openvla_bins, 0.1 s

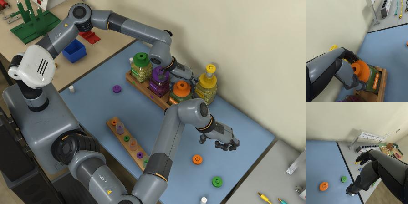R 225 144 1084, -2 60 80, 99 14 -7, 85, tips 17 -4 124, 28 97 125, 6 98 124, -13 40 66. L 127 -62 1338, 0 61 80, -100 5 -4, 70, tips 17 -2 123, 27 -88 125, 6 -89 124, -13 -41 58. Base. Camera 1207, 1 -59 -81

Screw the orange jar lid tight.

128 128 128 128 128 128 226 128 128 128 128 128 128 128 128 128 128 128 128 127 129 128 129 127 128 147 128 128 128 128 128 128 128 128 128 128 128 128 128 128 128
